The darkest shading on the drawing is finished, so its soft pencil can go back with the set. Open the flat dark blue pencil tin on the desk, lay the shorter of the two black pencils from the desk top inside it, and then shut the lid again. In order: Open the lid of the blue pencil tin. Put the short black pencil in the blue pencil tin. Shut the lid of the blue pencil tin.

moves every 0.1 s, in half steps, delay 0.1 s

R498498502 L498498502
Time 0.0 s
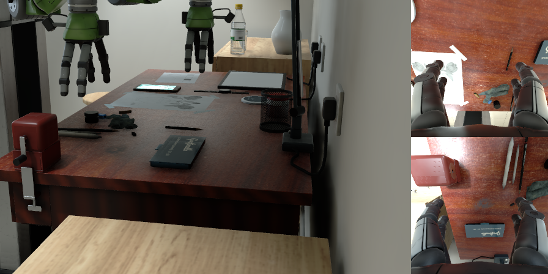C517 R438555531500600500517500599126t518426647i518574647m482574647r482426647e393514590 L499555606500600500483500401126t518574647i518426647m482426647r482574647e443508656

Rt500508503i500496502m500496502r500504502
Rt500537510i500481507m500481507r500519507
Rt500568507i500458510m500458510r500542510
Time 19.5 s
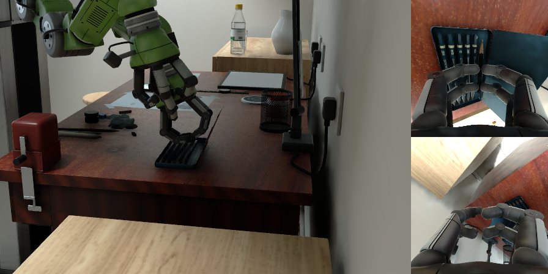C517 R487558480530595495440523576000t500500647i518511608m482512608r482488608e428529541 L496587532538591484591460491002t518510630i518492630m482491630r482509630e443517613

hold
hold
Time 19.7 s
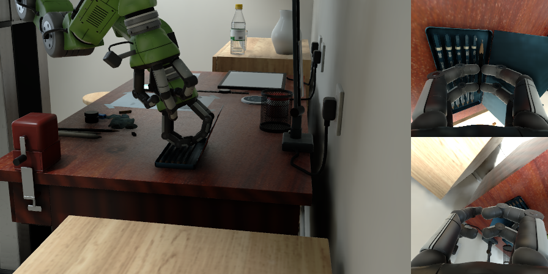C517 R487557480530595495440524576000t500500647i518511608m482512608r482488608e428529541 L497589532538591484591460491002t518510630i518492630m482491630r482509630e444516612

hold
L498498504
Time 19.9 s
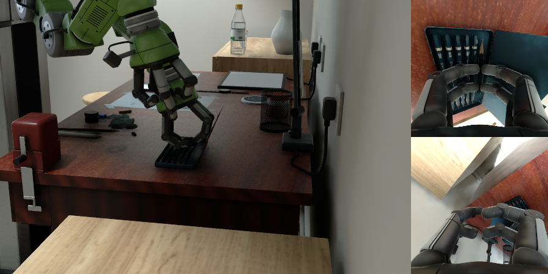C517 R487557480530595495440523576000t500500647i518511608m482512608r482488608e428529541 L497589532538591483591460491002t518510630i518492630m482491630r482509630e444516612

hold
Lm500503499r500496499
Lt500499500i500501500m500501500r500499500
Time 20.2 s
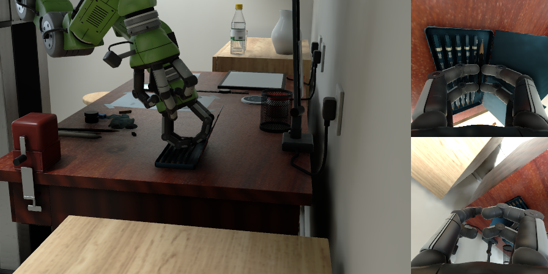C517 R487557480530595495440524576000t500500647i518511608m482512608r482488608e428529541 L497589532538591483591460491002t518510630i518492630m482491630r482509630e444516612

Lt500501500i500499500m500499500r500501500
Lt500502500i500498500m500499500
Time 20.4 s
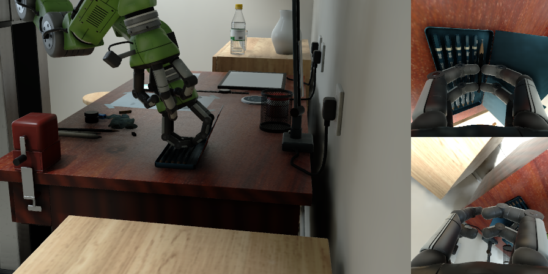C517 R487557480530595495440524576000t500500647i518511608m482512608r482488608e428529541 L497589532538591483591460491002t518510630i518492630m482491630r482509630e444516612

Lt500502500i500497500m500498500r500502500
Lt500502500m500498500r500502500
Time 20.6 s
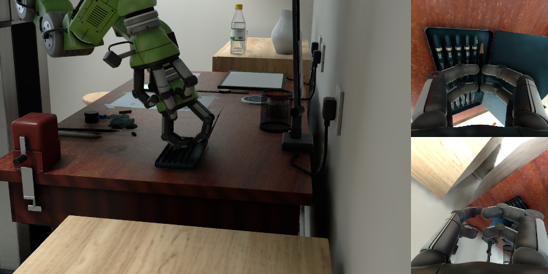C517 R487557480530595495440524576000t500500647i518511608m482512608r482488608e428529541 L497589532538591483591460491004t518511630i518491630m482490630r482510630e444516612

Lt500502500
hold
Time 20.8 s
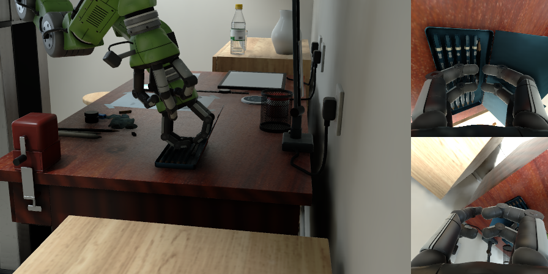C517 R487557480530595495440524576000t500500647i518511608m482512608r482488608e428529541 L497589532538591483591460491006t518512630i518490630m482489630r482511630e444516612

Li500498501
Lt500501500i500497501
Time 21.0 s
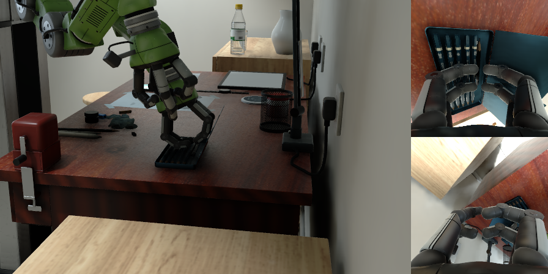C517 R487557480530595495440524576000t500500647i518511608m482512608r482488608e428529541 L497589532538591483591460491006t518513630i518490630m482489630r482512630e444516612

hold
hold
